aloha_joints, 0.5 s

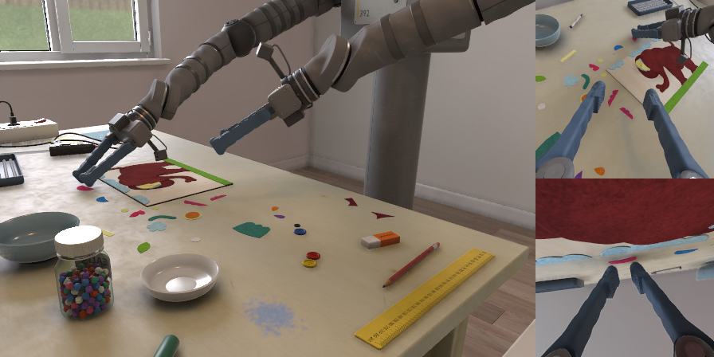R joints 65 10 -92 39 35 -23 -116, 842 -92 26, 79 19 -58, -23 97 0, 18. L joints 82 51 -113 106 26 -21 -109, 622 139 127, 63 -53 -57, -65 -76 0, 60. Camera 995 874 314, -51 -80 -31, -85 53 1
[1.438, 0.896, -1.964, 1.854, 0.457, -0.373, -1.909, 0.48, 1.129, 0.169, -1.611, 0.675, 0.618, -0.403, -2.018, 0.15]

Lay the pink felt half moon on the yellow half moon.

[1.438, 0.896, -1.964, 1.852, 0.456, -0.370, -1.910, 0.48, 1.121, 0.111, -1.637, 0.554, 0.648, -0.331, -2.068, 0.15]
